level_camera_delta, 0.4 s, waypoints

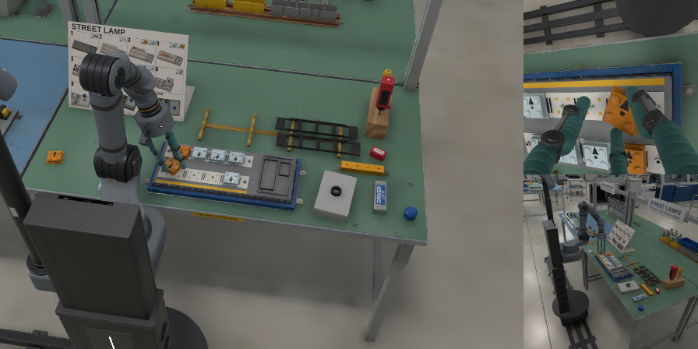R -222 1343 1191, 28 95 -15, -85 17 -49, 50. Base. Camera 1453, 3 76 65, 100 -3 0

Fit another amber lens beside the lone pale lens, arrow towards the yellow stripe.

R591501498496467492494
